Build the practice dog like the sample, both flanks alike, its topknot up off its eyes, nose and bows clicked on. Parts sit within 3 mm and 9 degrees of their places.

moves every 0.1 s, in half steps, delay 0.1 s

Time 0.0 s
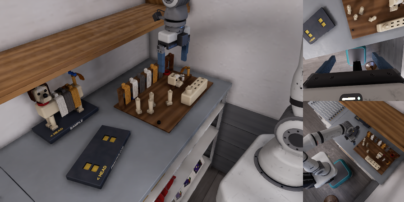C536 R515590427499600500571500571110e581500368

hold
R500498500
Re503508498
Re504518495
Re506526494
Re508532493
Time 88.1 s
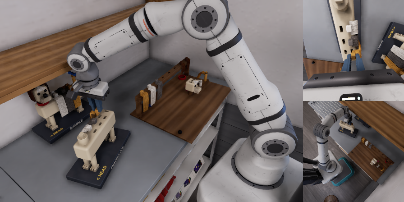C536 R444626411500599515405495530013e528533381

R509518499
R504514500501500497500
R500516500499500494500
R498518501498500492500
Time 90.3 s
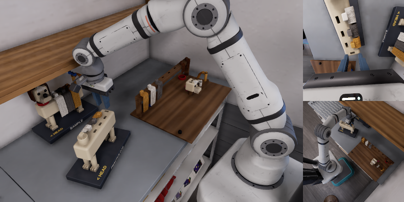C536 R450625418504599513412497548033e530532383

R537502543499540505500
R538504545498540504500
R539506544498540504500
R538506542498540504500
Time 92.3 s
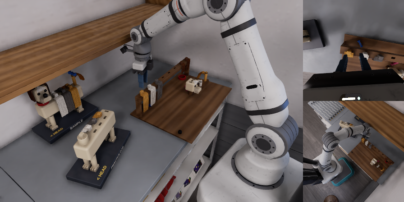C536 R486631464498600503538498593035e546530403

R529504539499534503500
R524502530499526503500
R515502519499516503500
R507502508500508500500
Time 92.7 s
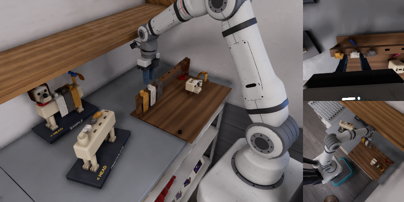C536 R492632471496600502557500582035e548531407

hold
hold
hold
R500514500500498500494
R499528498
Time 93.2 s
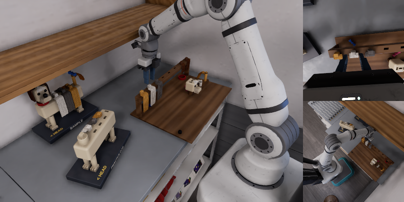C536 R492632472497600502559500581035e549531408

R498538501
R498534501
R500522500
hold
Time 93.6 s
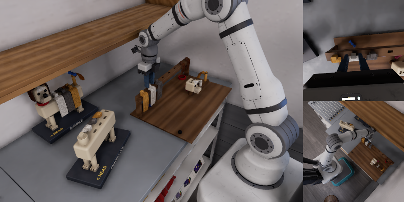C536 R492639472497600502558500581029e547533410

hold
R500498500500500500479
hold
hold
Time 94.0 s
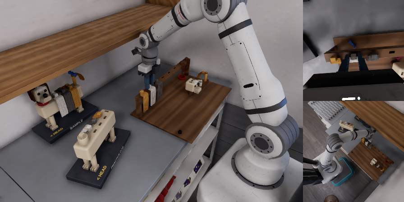C536 R492640472497600502558500581020e546533410

hold
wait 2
R500486500
R502472499
R513466486502498499500
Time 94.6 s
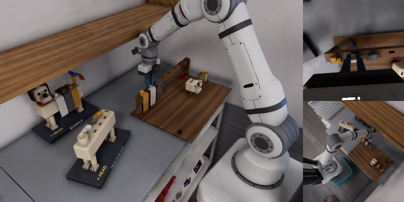C536 R492639472497600502558500581016e547533410

R522470471501496497500
R517470453500494496500
R501470442500494496500
R477474428498492497500
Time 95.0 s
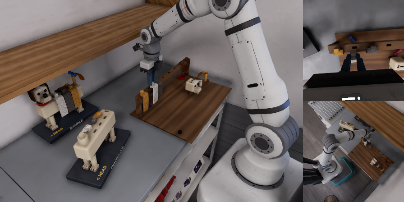C536 R495633467498600503556499583016e550529404

R457480414498490497500
R443486406498490497500
R437490403497490499500
R435492404497490499500
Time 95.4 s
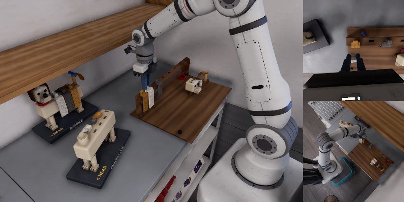C536 R488628450501600502551498586016e550525396

R435492404497490499500
R433492405496490498500
R435492404497490499500
R435494404497488499500
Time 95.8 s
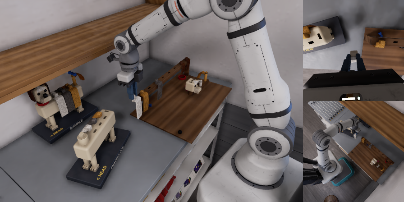C536 R474627430502600501544499590016e545525388

R435492404497488499500
R435494404497490499500
R433494405497490499500
R434498406497490499500
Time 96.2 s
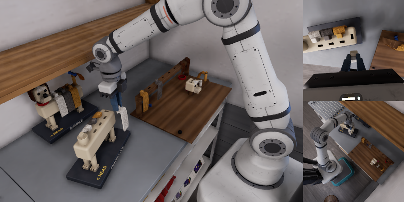C536 R461625410503600500537499593016e539527382

R435502415497490499500
R444506435499492498500
R457506458
R476504479498498501500
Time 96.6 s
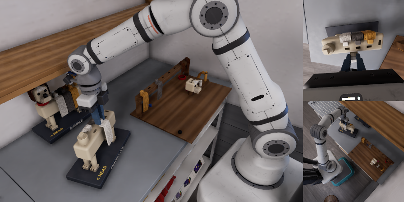C536 R449626393504600499531500595016e531531377

hold
hold
hold
R497506502
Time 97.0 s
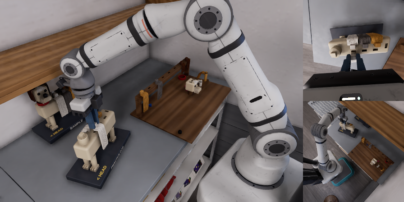C536 R446626390504600498530501595016e528532376

R493512504
R493514504
R497512502
R500510500501500502500
